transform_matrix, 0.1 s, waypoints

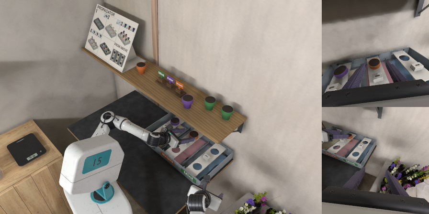R 483 -251 1058, 65 28 -71, 39 -92 0, 77. L 654 124 994, 90 0 -43, 0 -100 0, 76. Base. Camera -77 -660 2153, 43 61 -66, 82 -57 -1
right matrix: 0.652 0.385 0.653 0.483 0.269 -0.923 0.276 -0.251 0.709 -0.005 -0.705 1.058; gripper: 0.077
left matrix: 0.429 0.002 0.904 0.654 0.004 -1.000 0.000 0.124 0.904 0.004 -0.429 0.994; gripper: 0.076
base: 0.000 0.000 0.000

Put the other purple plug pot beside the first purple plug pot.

right matrix: 0.653 0.385 0.653 0.484 0.268 -0.923 0.275 -0.251 0.709 -0.005 -0.706 1.058
left matrix: 0.423 0.005 0.906 0.605 0.001 -1.000 0.004 0.118 0.906 -0.001 -0.423 1.028; gripper: 0.079
